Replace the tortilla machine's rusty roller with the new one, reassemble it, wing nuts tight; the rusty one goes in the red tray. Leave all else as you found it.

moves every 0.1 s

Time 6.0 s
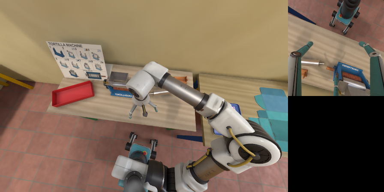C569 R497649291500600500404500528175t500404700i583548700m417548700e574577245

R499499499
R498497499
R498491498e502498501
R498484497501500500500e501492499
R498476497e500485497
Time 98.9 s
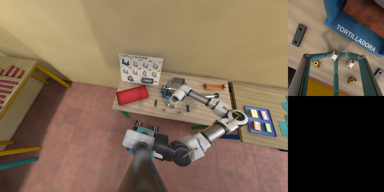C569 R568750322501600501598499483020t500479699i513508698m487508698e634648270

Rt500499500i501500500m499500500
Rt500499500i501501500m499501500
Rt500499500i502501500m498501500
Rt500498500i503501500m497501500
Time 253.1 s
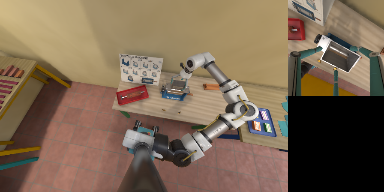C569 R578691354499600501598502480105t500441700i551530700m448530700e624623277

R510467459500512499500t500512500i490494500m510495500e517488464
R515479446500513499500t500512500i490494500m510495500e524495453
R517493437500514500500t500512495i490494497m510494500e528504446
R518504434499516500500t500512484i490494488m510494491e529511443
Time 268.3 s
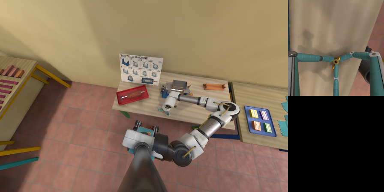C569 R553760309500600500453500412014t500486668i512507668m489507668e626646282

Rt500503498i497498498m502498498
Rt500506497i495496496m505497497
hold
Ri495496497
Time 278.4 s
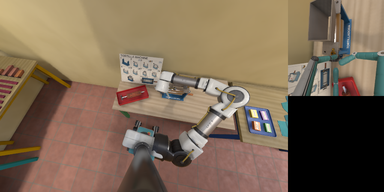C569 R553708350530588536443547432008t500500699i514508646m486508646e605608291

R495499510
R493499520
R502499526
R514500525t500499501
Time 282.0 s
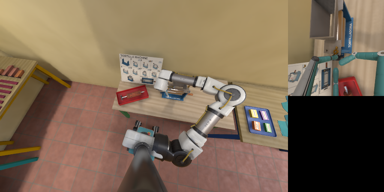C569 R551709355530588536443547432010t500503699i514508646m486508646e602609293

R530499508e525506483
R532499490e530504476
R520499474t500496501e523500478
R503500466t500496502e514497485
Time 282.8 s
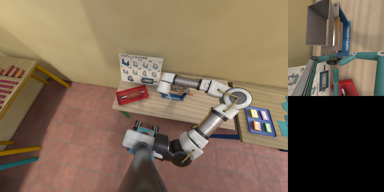C569 R554709348531588536443547432011t500496701i514508646m486508646e605609290

R487499532t500505498
R506499531
R521499516
R528499500t500497501
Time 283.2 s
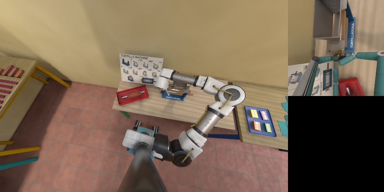C569 R554709357530588535443547432010t500504698i514508646m486508646e605611293

R522499493t500495502
hold
R505499496t500496501
hold
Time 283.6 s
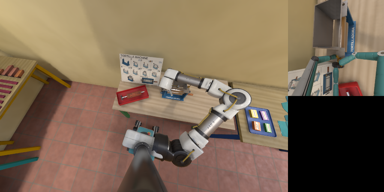C569 R559709356530588536443547432009t500499700i514508646m486508646e609611289

hold
Rt500501500
R499499498
R501499495
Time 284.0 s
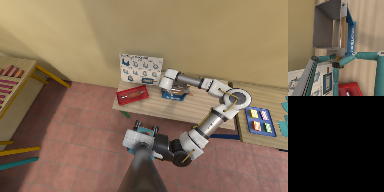C569 R559709355530588536443547432009t500498700i514508646m486508646e609611289

R502500491t500502500
R503500488e507497492
R501500486
R498499485t500503499
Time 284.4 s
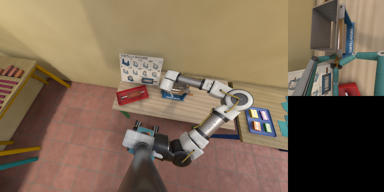C569 R560709353530588536444547432009t500498701i514508646m486508646e610611287

R493499485
R490499487
R488499489t500505498
R489498491t500508497
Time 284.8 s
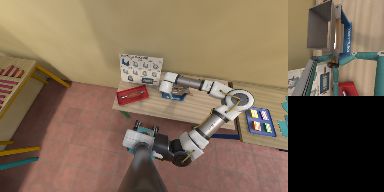C569 R559710349530588536444547432013t500493702i514508646m486508646e609610287

Rt500511496
R493498496t500513495
Rt500515495
Rt500516494
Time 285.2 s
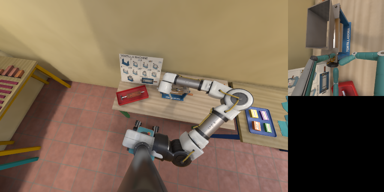C569 R557710348531588536443547432013t500492703i514508646m486508646e608610287

Rt500518493
Rt500519493
Rt500520492
R491498496t500521491
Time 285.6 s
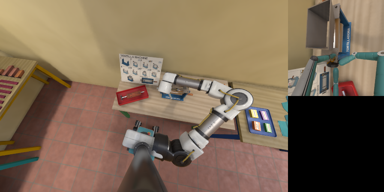C569 R557710348531588536443547433012t500494702i514508646m486508646e608610288

R488498496t500521491
R486498496t500522491
R484498497t500522490
Rt500523490
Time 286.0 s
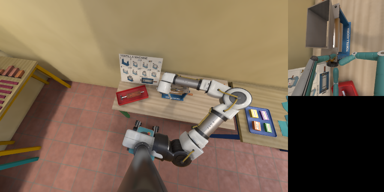C569 R556710348531588536443547433011t500495701i514508646m486508646e606609289

Rt500524489
Rt500518492
Rt500495503
Rt500485508
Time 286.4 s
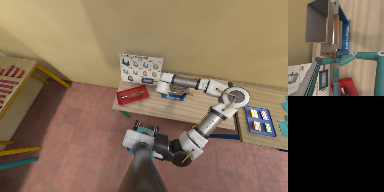C569 R554709348531588536444547432019t500517692i514508646m486508646e606609290

Rt500484507
Rt500490504
hold
R498499502t500490504
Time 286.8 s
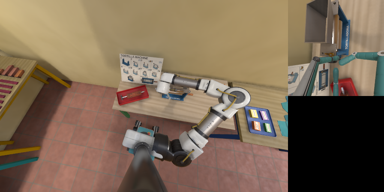C569 R554709348530588536443547432013t500507697i514508646m486508646e607609290

R494499505t500489504
R491499508t500487504
R490499513t500487504
R491499515t500487505
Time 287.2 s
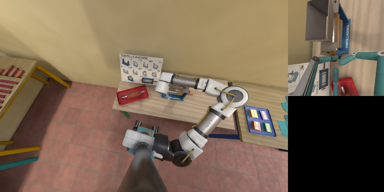C569 R552709350530588536443547432009t500498700i514508646m486508646e605609292

R494499515t500497502
R497498514t500501500
R501499513t500504498
R502499511t500504498
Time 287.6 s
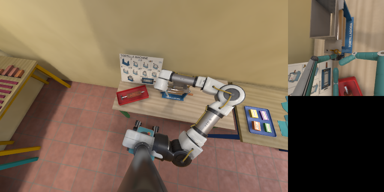C569 R551709354530588536443547432010t500497701i514508646m486508646e603610294

Rt500503499
hold
hold
hold
R502499502
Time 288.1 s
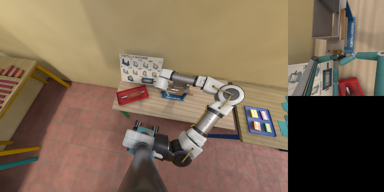C569 R552709356530588536443547432008t500500700i514508646m486508646e603611294

R506499505
R510499506e508501494
R512499504e509501493
R513499501e511500491
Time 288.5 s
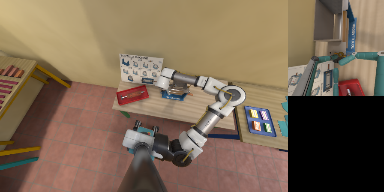C569 R555709357530588536443547432008t500500700i514508646m486508646e605611292

R513498498
R512499495
R513499492
R511499491t500497501
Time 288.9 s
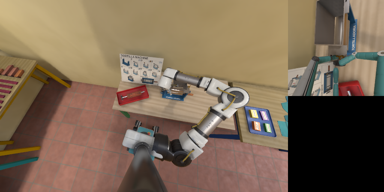C569 R558709357530588536444547432009t500502699i514508646m486508646e608611289

hold
Rt500497501
Rt500496501
hold
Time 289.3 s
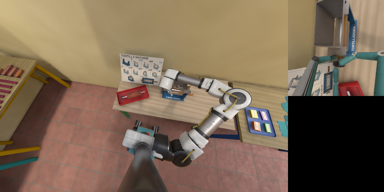C569 R560709356530588537444547432009t500502699i514508646m486508646e611611288

hold
R504499497
R502498499t500496502
R499498501
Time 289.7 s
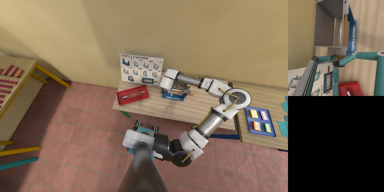C569 R560709356530588536444547432009t500501699i514508646m486508646e610611288

R496497502t500495502
R496491502
R497486501
R497483501
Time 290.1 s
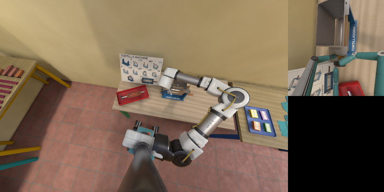C569 R558708358530588536443547432010t500497701i514508646m486508646e608611290

R497485500t500503499
R497490500
Rt500503499
hold
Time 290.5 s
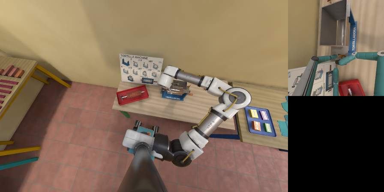C569 R557704358530588536443547432008t500499700i514508646m486508646e607609289

hold
hold
R499489499
R499480499500498500500
R504469498500490500500
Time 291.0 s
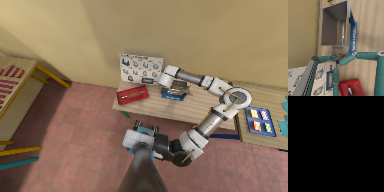C569 R557702358530588536444547432008t500500700i514508646m486508646e607608288

R510465496500480500500e529495465
R523465495500472500500e544502450
R537469493501467500500
R551476492500467500500
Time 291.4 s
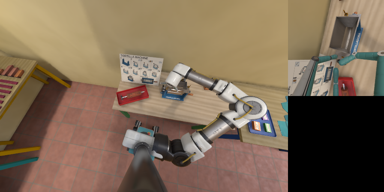C569 R563691357520588542462547420008t500500700i514508646m486508646e619608275

R560483491500468500500
R566489491500470500500
R568494492500472500500
R568498491501473500500e533544437
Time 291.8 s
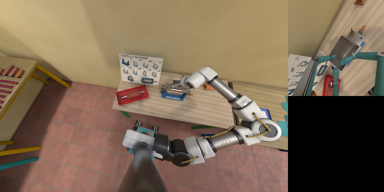C569 R581687356504588546491547412008t500500700i514508646m486508646e635620254

R568503491501473500500e525542444
R565509492501470499500e519540452
R559515493501467499500e514537462
R547523495501465499500
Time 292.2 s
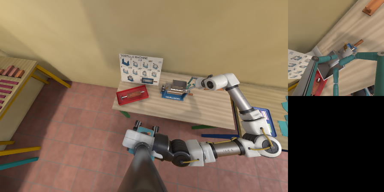C569 R601689353490588546518547413008t500500700i514508646m486508646e641633238

R533528497501466500500
R519531498501475500500
R508531499
R502529499
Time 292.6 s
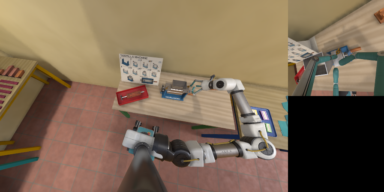C569 R608699352476588541543547423008t500500700i514508646m486508646e642640235

R499527499
R498522499500500499500
R498516500
hold
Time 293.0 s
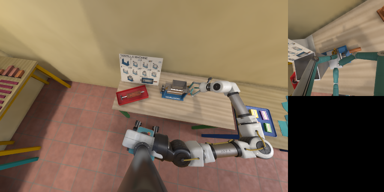C569 R609707352476588541544547424008t500500700i514508646m486508646e643642235

R498503500
hold
hold
hold
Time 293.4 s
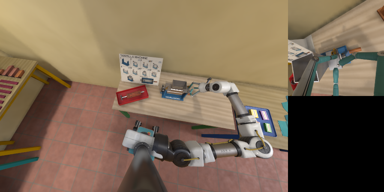C569 R609708352476588541544547424008t500500700i514508646m486508646e643642235

R487499501
R477499505
R476499516e496493522
R486499527e495491528
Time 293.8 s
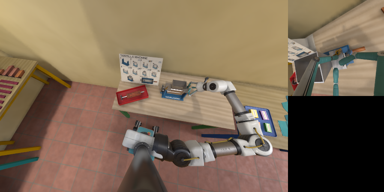C569 R604708355476588541544547423011t500504698i514508646m486508646e642641238

R505499530
R522499523t500495502
R531499502t500495501
R530498482t500496501
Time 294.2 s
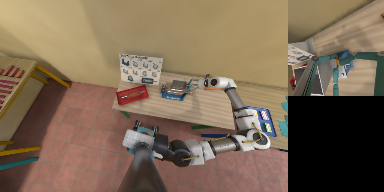C569 R610708360476588540544547423010t500497701i514508646m486508646e642640244

R514498468t500499500
R494498465t500502499
R475499477t500505498
R463499493t500506498
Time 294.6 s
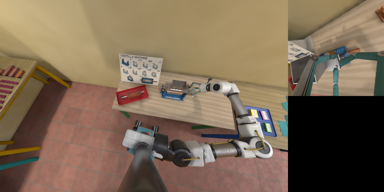C569 R609709352477588541544548424009t500498700i514508646m486508646e642643235

R466498514t500504499
R478498529e494489533
R502499533e495493529
R521499526t500495502
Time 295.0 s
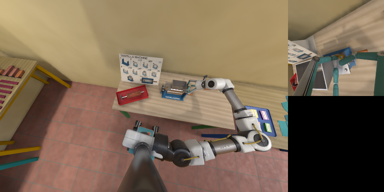C569 R604708360476588540544547424011t500504698i514508646m486508646e642640243

R531499505t500495502
R530499485t500496502
R515499469
R496499464
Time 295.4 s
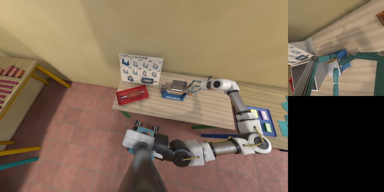C569 R613709356476588541544547424011t500495702i514508646m486508646e643642239

R477499475
R465499491t500505498
R466498512t500503498
R476498528t500501499e494489533
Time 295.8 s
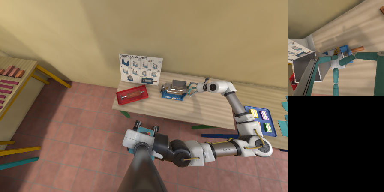C569 R604709354476588541544547424011t500504698i514508646m486508646e642642237

R499498533e495493530
R518498527t500495502e496496520
R530499507t500495502e501504498
R531499487t500495502
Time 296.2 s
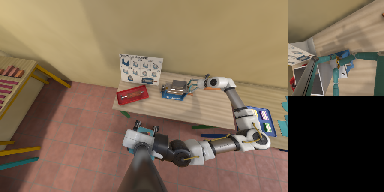C569 R609709361476588540544547423009t500498700i514508646m486508646e642640244

R517499471
R499499465t500501500
R478499474t500504499
R465499489t500506498
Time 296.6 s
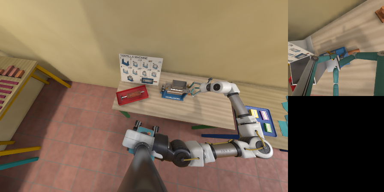C569 R609709352477588541544548424010t500498701i514508646m486508646e642642235

R464499509
R474499526499499500500t500502499
R497499533
R517499528t500495502
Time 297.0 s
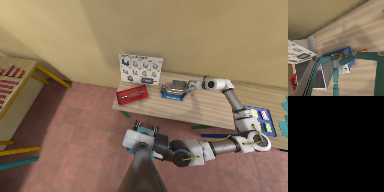C569 R604709359476588540544547423011t500504698i514508646m486508646e642641242

R529499509
R532499489t500495502e503504482
R518499472e505506470
R501499465e505506466
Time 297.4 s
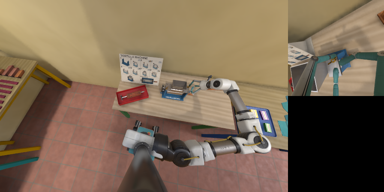C569 R612709357476588541544547424011t500495702i514508646m486508646e643642240

R480499472t500504499e503505478
R466499487t500505498e501501495
R463499507t500504498e497495518
R473499525t500502499e495492531
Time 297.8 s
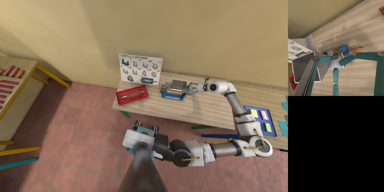C569 R604709354476588541544547424010t500503698i514508646m486508646e642642237

R495499532
R514499527t500496502
R525499509t500495502
R527498492t500495502
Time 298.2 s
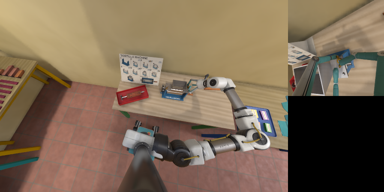C569 R608709360476588540544547423008t500499700i514508646m486508646e642640244

R519499486
R511499489
Rt500503499
Rt500504498
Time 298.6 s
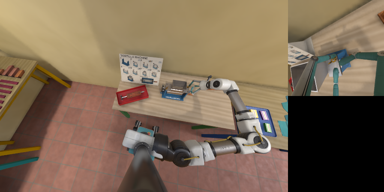C569 R612709358476588541544547424011t500495701i514508646m486508646e643642240

Rt500505498
Rt500506498
Rt500507498
R499499496t500507497
